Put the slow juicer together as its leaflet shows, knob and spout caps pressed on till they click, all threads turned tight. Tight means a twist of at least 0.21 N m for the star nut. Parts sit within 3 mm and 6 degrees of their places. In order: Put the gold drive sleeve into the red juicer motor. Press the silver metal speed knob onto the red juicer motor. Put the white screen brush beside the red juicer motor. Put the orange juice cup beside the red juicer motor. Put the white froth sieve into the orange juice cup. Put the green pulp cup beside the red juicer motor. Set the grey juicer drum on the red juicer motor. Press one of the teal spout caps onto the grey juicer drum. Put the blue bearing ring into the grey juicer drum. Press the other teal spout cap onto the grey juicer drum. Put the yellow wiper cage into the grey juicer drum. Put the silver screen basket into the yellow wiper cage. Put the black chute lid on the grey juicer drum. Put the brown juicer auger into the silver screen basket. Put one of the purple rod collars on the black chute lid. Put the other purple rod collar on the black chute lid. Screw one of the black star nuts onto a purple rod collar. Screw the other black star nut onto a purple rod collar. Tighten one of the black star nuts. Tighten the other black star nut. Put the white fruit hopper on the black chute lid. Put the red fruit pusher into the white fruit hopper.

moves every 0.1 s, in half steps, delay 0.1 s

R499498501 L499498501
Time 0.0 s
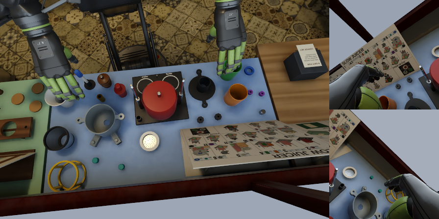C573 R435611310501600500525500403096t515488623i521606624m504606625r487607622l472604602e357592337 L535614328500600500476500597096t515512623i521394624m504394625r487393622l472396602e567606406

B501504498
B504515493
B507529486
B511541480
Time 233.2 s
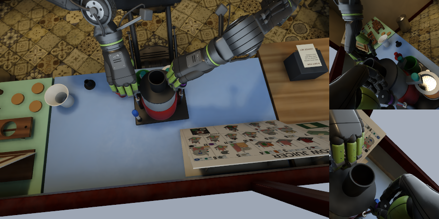C573 R473625310501600499525499403018t517532624i518563625m504566626r488558621l472559609e396552358 L512625316499600499600501508039t515480625i521427626m504427626r488426621l472424609e585600367

hold
hold
R494498500500500500500
hold
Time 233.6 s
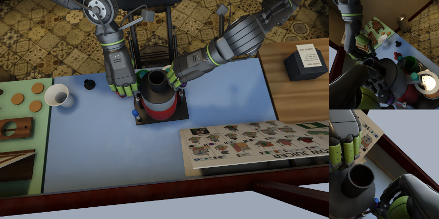C573 R473625310500600500523500403018t517532624i518563625m504566626r488558621l472559609e396552358 L512625316499600499600501508038t515480625i521427626m504427626r488426621l472424609e585600367

hold
hold
R497498503500500500500
hold
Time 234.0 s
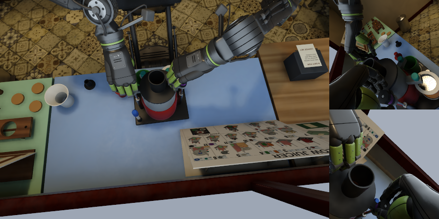C573 R473625310500600500523500403018t517532624i518563625m504566626r488558621l472559609e397552357 L512625316499600499600501508038t515480625i521427626m504427626r488426621l472424609e585600367

hold
hold
hold
R497498503
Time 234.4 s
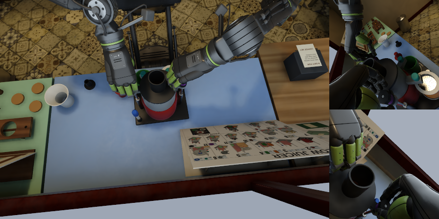C573 R473625310500600500524500403018t517532624i518563625m504566626r488558621l472559609e397552357 L512625316499600499600501508038t515480625i521427626m504427626r488426621l472424609e585600367

hold
hold
hold
Rt502527488i502484494m500490496 Lm500499500
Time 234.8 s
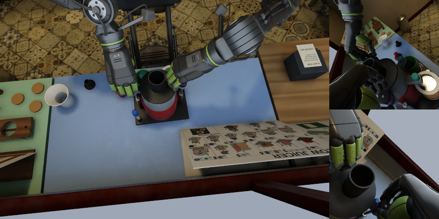C573 R474625310500600500524500403018t517532624i518563625m504566626r488558621l472559609e397552357 L512625316499600499600501508038t515480625i521427626m504427626r488426621l472424609e585600368

Rt500507498i501496499m500497499
Rt500498500i499502500m500501500r500502500l500502500
R499498501t500496500i499504500m501503500r500504500l500504500
Rt500492500i499506500m501506500r500510500l500509500 Lm500499499
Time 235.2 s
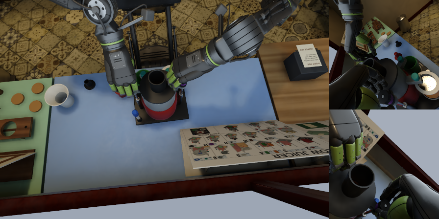C573 R473625310500600500523500403021t517530624i518565625m503568626r488559621l472560609e397552357 L512625316499600499600501508038t515480625i521427626m504427626r488426621l472424609e585600368

Rt499488500i501511500m501510499r500511500l500511500
Rt499491500i502508500m500506499r500511500l500511500
Rt499496500i502503500m500501499l500508500
R496498502500496500500i502499500
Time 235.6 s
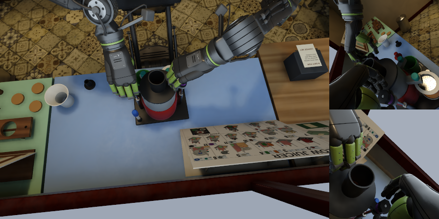C573 R473625310500600500523500403041t516519624i519575625m504576625r488571621l472573609e397552357 L512625316499600499600501508038t515480625i521427626m504428625r488426621l472424609e585600368

R490500499499484501500r500502500
R487500496499470501500m500499500 Lm500498501
R490500496500464500500
R494498500500464500500
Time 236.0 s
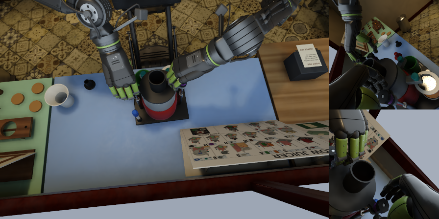C573 R472625309499600499538500408039t516520624i521573625m504574625r487574621l472575609e393554357 L512625316499600499600501508038t515480625i521427626m504427625r488426621l472424609e585600368

R497498503500464500500
R499498501499466499500e479518499
R499498501499466499500
R499498501500464500500
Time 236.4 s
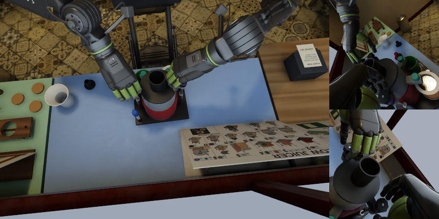C573 R472625309500600499561499421039t516520624i521573625m504574625r487574621l472575609e387559357 L512625316499600499600501508038t515480625i521427626m504427626r488426621l472424609e585600368

R499498501500464500500 Lm499498500
R497498503500466500500
R497498503500466500500
R500498503500464500500
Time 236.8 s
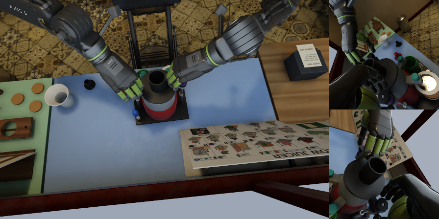C573 R471625309500600499580500439039t516520624i521573625m504574625r487574621l472575609e383565356 L512625316499600499600501508039t515480625i521427626m503427625r488426621l472424609e585600368

R499498501501464499500
R499498501501464499500
R499498501500464500500e501524487 Lm501498500
R499498501500466500500
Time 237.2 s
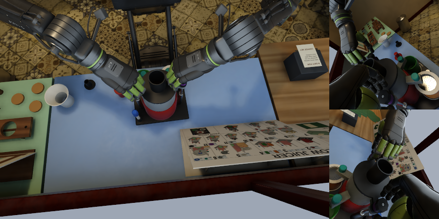C573 R472625309500600500593500463039t516520624i521573625m504574625r487574621l472575609e381572353 L512625316499600499600501508039t515480625i521427626m503427625r488426621l472424609e585600368

R500498503499466499500
R499500504499468499500
R497498503500482500500
Lm500498500
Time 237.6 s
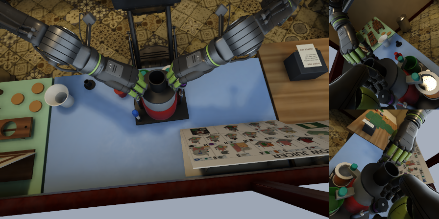C573 R472625309501600499599499486039t516520624i521573625m504574625r487574621l472575609e382577351 L512625316499600499600501508039t515480625i521427626m504427625r488426621l472424609e585600368

hold
hold
Lm500498500
hold
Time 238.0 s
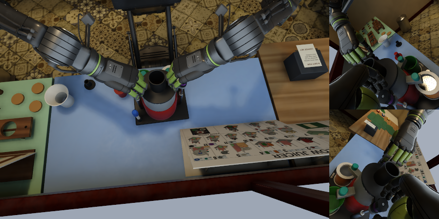C573 R471625309500600500599499486039t516520624i521573625m504574625r487574621l472575609e382577350 L512625316499600499600501508039t515480625i521427626m504427625r488426621l472424609e585600368

hold
R496498502
hold
hold
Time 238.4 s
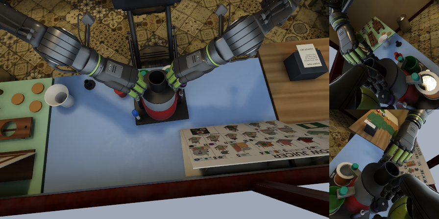C573 R471625309500600500599500486039t516520624i521573625m504574625r487574621l472575609e382577350 L512625316499600499600501508039t515480625i521427626m504426625r488426621l472424609e585600368

hold
Rt499504500i500495500m500496500r500496500l501495500
hold
Ri500495500m500496500r500496500l500495500
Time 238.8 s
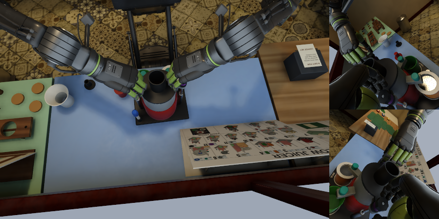C573 R471625309500600500599500486035t515522624i521571625m504572625r487572621l472573609e382577350 L512625316499600499600501508039t515480625i521427626m504426625r488426621l472424609e585600368

Rt500503500i500495500m500496500r500496500l500495500
Rt500503500i501500500m500496500r500496500l500495500
Rm500496501r500496500l500495500
Rt500503500m500496500r500496500l500495500
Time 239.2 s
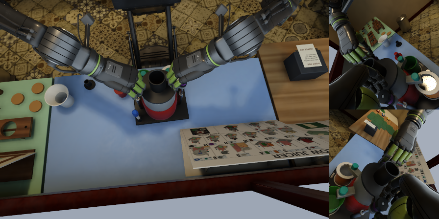C573 R471625309500600500599499486028t515525624i521569626m504567625r488567621l472567609e382577350 L512625316499600499600501508039t515480625i521427626m504426625r488426621l472424609e585600368

Rt500503501m500495500r500496500l500495500
Rt500503501i499500500m500494500r500496500l500495500
Rt500504500m500499500r500496500l500494500
Rt500503499i499499500m500498499l500496500
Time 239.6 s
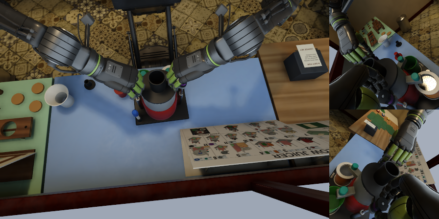C573 R471625309501600500599499486024t515528625i521569625m504564626r488562621l472561609e382577350 L512625316499600499600501508039t515480625i521427626m504426625r488426621l472424609e585600368

Rt502519494i500490498m500494497l500502500 Lm501499500
Rt504534486i500481494m500488495
Rt504532486
R500498503499502501500t503530488i499483495m501489496r500499500l500501500
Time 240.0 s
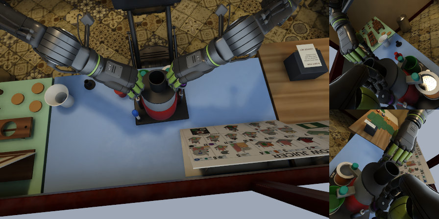C573 R471625309500600500599500486019t515531624i522568625m503563625r488560621l472561609e382577350 L512625316499600499600501508039t515480625i521427626m504427625r488426621l472424609e585600368

R504498504499512501500t503529488
R506498505500524500500
R504498504500528500500t505533485i499482494m501488495e500474511
R503498503500530500500t507537482i499481493m501487494
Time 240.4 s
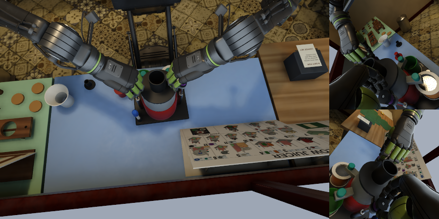C573 R471625309500600499597500475019t513531624i521566625m504563626r488560621l472562609e382575351 L512625316499600499600501509038t515480625i521427626m504428625r488426621l472424609e585600368

R503498503500530500500t509541479i499479492m501485494
R503498503500530500500i498479492 Lm500497500
R503498500500530500500t512541478m500484493
R503498500500530500500t514541479
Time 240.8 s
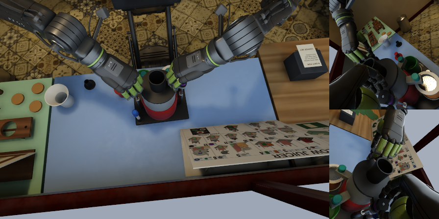C573 R471625310499600500589500455018t508531623i522565625m504564626r488559621l472562609e382570354 L512625316499600499600501508038t515480625i521427626m504428625r488426621l472424609e585600368

R501498499499532501500
R501496499497530500500t518541478i498481493e513468509 Lm500497500
R500496497499522499500 Lm500497500
R499496499500516500500t522542477 Lm500497500
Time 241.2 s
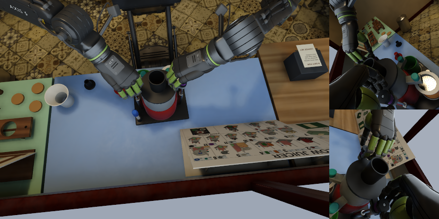C573 R472625310499600499578500438018t505532623i522563624m503565626r488559621l472562609e383564356 L512625316499600499600501508039t515480625i521427626m504427625r488426621l472424609e585600368

R499498501500498500500 L499498501500500500500
hold
Rt523541478i498480492
hold
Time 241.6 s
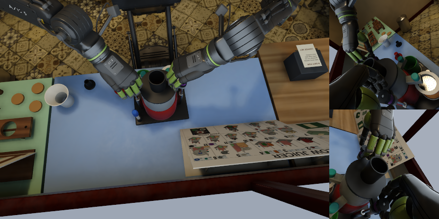C573 R471625310500600499579500438017t506533623i522565625m502564626r488559621l472562609e383564356 L512625316498600499600502508039t515480625i521427626m504426625r488426621l472424609e585600368

hold
R503498503500498500500t518535484i498483494m502487495 L499490501
R503498503500496500500t508514496i498493498m501495498 L499482501
R503498503500498500500t500499500i500501500m500501500r500501500l500501500 L497472503
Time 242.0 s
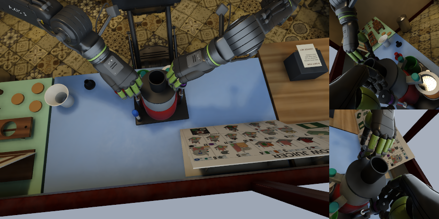C573 R471625310500600499580500440017t507532623i523565625m503564626r488559621l472562609e383565356 L512624316499600499600501508039t515480625i521427626m504426625r488426621l472424609e585600368

Rt500497500i499503500m499503500r500503500l500503500 L499466504
Rt500496500i500505500m500505500r500506500l500506500 L500470503m500501501
Rt505488500i499512500m501511499r500511500l500510500 L501478501
R500490503500504500500t509487501r500511500l500511500 Lm500502500
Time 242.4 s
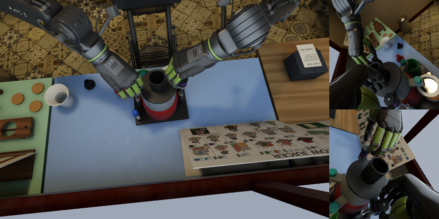C573 R472625310500600499580500440025t506528623i523569625m502568626r488564621l472566609e383565356 L512618316499600499600501508040t515480625i521427626m504425626r488426621l472424609e584597367

R499482501500506500500t509491501i499504500m501504499
R499474501t505498501i499497500 L500498503
R500468503500502500500t502502500m501498500
R500470503t500503500r500501500
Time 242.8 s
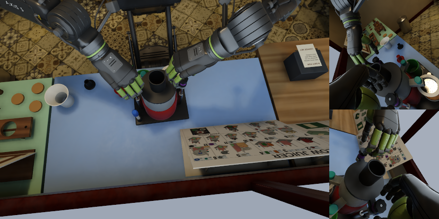C573 R472621310500600500578500438042t515518624i522575625m503574625r488573621l472575609e383564357 L512617316499600499600501508039t515480625i521427626m504426625r488426621l472424609e584596367

R500478503t500502500
R501488501
hold
R499498501
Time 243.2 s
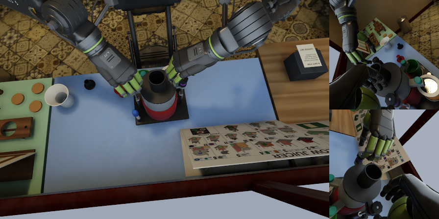C573 R472617310500600500578500438038t515520624i521573625m504573625r487574621l472575609e383562357 L512617316499600499600501508039t515480625i521427626m504426625r488426621l472424609e584596367

hold
hold
Rt500497501i500505502m500502501r500499500
Rt500487502i501516502m500510502r500488495l501495499
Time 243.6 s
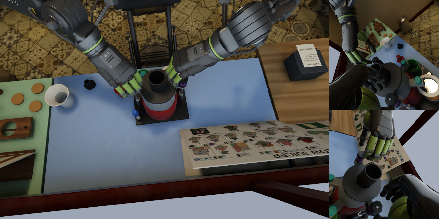C573 R472617310500600500578500438038t515520624i521573625m504573625r487574621l472575609e383562357 L512617316499600499600501508039t515480625i521427626m504426625r488426621l472424609e584596367

Rt500476501i502522501m501522502r501473479l504478490
Rt500472498i502526498m502528500r502469459l507463469
Rt500479497i502518497m502523498r503478456l505471458
Rr502492470l502487462
